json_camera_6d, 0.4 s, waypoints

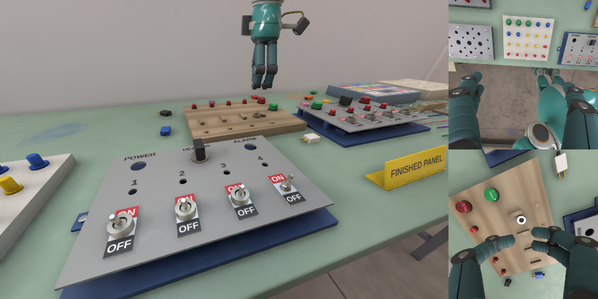R 80 -147 382, 0 84 55, 0 55 -84, 23, tips 0 -21 130, 12 20 131, -12 19 131. L -360 -177 -110, 0 84 55, 95 -16 26, 126, tips 0 75 145, 12 -74 147, -12 -74 147. Base. Head -18 33. Camera 182, 0 -84 -55
{"right": {"position": [0.080, -0.147, 0.382], "rotation": [1.000, 0.002, 0.001, 0.000, 0.545, -0.838], "gripper": 0.023, "thumb": [0.000, -0.021, 0.130], "index": [0.012, 0.020, 0.131], "middle": [-0.012, 0.019, 0.131]}, "left": {"position": [-0.360, -0.177, -0.110], "rotation": [-0.303, -0.523, 0.796, 0.953, -0.164, 0.255], "gripper": 0.126, "thumb": [0.000, 0.075, 0.145], "index": [0.012, -0.074, 0.147], "middle": [-0.012, -0.074, 0.147]}, "base": [0.000, 0.000, 0.000], "head": [-0.309, 0.577]}

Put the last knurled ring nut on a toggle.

{"right": {"position": [0.085, -0.087, 0.428], "rotation": [0.999, -0.030, 0.038, 0.048, 0.550, -0.834], "gripper": 0.023, "thumb": [0.000, -0.021, 0.130], "index": [0.012, 0.020, 0.131], "middle": [-0.012, 0.019, 0.131]}, "left": {"position": [-0.360, -0.177, -0.110], "rotation": [-0.303, -0.523, 0.797, 0.953, -0.164, 0.255], "gripper": 0.126, "thumb": [0.000, 0.075, 0.145], "index": [0.012, -0.074, 0.147], "middle": [-0.012, -0.074, 0.147]}, "base": [0.000, 0.000, 0.000], "head": [-0.309, 0.574]}
